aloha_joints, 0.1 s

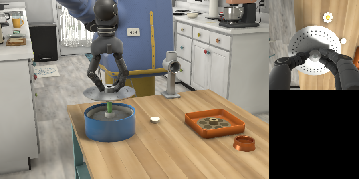R joints 129 38 -129 97 -74 28 53, 802 -318 174, 0 0 -100, 0 100 0, 27, tips 0 -25 176, 15 24 178, -15 25 178. Torso joints 602. Camera 1964 -529 538, -92 24 -31, 26 97 -1
[2.256, 0.661, -2.249, 1.693, -1.294, 0.484, 0.920, 0.18, 0.000, -0.025, 0.176, 0.015, 0.024, 0.178, -0.015, 0.025, 0.178, 0.602]

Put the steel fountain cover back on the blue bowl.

[2.250, 0.663, -2.250, 1.693, -1.292, 0.479, 0.919, 0.08, 0.000, 0.005, 0.162, 0.015, 0.001, 0.169, -0.015, 0.002, 0.170, 0.602]
